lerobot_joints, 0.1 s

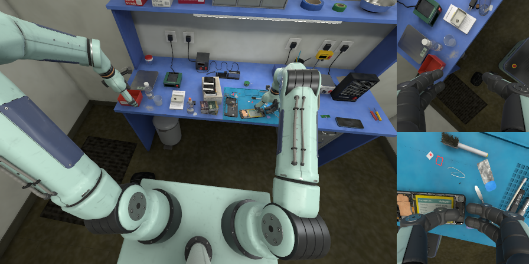R joints -5 67 -35 62 -1 61 43, 732 -348 17, 0 0 -100, 21 -98 0, 10, tips 0 -17 159, 15 15 160, -15 15 160. L joints 8 14 -10 111 -28 43 21, 559 410 251, 25 -3 -97, -74 -65 -18, 85, tips 0 55 177, 15 -53 178, -15 -53 178. Torso joints 516. Camera 38 8 827, 52 6 -85, 11 -99 0
{"right_j1.pos": -4.7, "right_j2.pos": 67.4, "right_j3.pos": -35.3, "right_j4.pos": 62.4, "right_j5.pos": -0.7, "right_j6.pos": 60.9, "right_j7.pos": 42.9, "right_grip.pos": 7, "right_thumb_x.pos": 0.0, "right_thumb_y.pos": -17.4, "right_thumb_z.pos": 158.6, "right_index_x.pos": 15.2, "right_index_y.pos": 15.5, "right_index_z.pos": 160.2, "right_middle_x.pos": -15.2, "right_middle_y.pos": 15.3, "right_middle_z.pos": 160.0, "left_j1.pos": 7.7, "left_j2.pos": 13.9, "left_j3.pos": -10.2, "left_j4.pos": 110.7, "left_j5.pos": -28.1, "left_j6.pos": 42.9, "left_j7.pos": 21.1, "left_grip.pos": 56, "left_thumb_x.pos": 0.0, "left_thumb_y.pos": 54.6, "left_thumb_z.pos": 177.0, "left_index_x.pos": 15.2, "left_index_y.pos": -52.8, "left_index_z.pos": 177.9, "left_middle_x.pos": -15.2, "left_middle_y.pos": -52.8, "left_middle_z.pos": 177.9, "t1.pos": 516.0}

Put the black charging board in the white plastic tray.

{"right_j1.pos": -4.7, "right_j2.pos": 67.5, "right_j3.pos": -35.2, "right_j4.pos": 62.6, "right_j5.pos": -0.6, "right_j6.pos": 60.5, "right_j7.pos": 43.0, "right_grip.pos": 7, "right_thumb_x.pos": 0.0, "right_thumb_y.pos": -17.0, "right_thumb_z.pos": 158.0, "right_index_x.pos": 15.2, "right_index_y.pos": 15.1, "right_index_z.pos": 160.5, "right_middle_x.pos": -15.2, "right_middle_y.pos": 15.3, "right_middle_z.pos": 159.4, "left_j1.pos": 7.8, "left_j2.pos": 13.8, "left_j3.pos": -10.2, "left_j4.pos": 110.7, "left_j5.pos": -28.1, "left_j6.pos": 42.9, "left_j7.pos": 21.1, "left_grip.pos": 56, "left_thumb_x.pos": 0.0, "left_thumb_y.pos": 54.4, "left_thumb_z.pos": 177.0, "left_index_x.pos": 15.2, "left_index_y.pos": -52.4, "left_index_z.pos": 178.3, "left_middle_x.pos": -15.2, "left_middle_y.pos": -52.4, "left_middle_z.pos": 178.3, "t1.pos": 516.0}
